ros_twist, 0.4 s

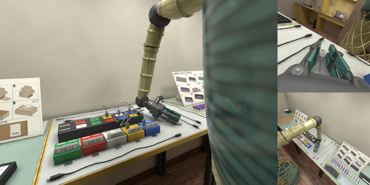R 450 -464 809, -95 -9 -31, -10 100 0, 25. Base. Camera 153 178 1096, 65 -74 -20, -75 -66 -2

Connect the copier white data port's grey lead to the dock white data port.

twist: {linear: {x: 0.000, y: 0.001, z: 0.001}, angular: {x: 0.01, y: 0.00, z: 0.00}}
gripper: {position: 0.000}
cmd_vel: {linear: {x: 0.000, y: 0.000}, angular: {z: 0.000}}
